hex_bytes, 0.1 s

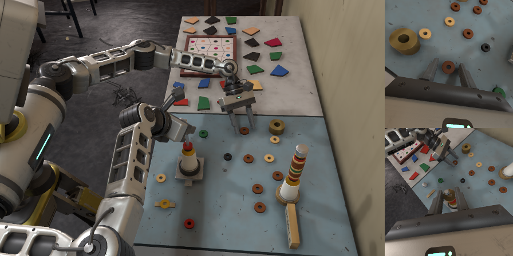R -51 646 597, 44 72 54, 77 0 -64, 28. L 134 832 751, 24 71 -66, -94 0 -35, 48. Base. Camera 848, -4 74 67, 100 5 0

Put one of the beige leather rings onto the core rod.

7817FB87D800800800FFF8008008008008008008FE800800800
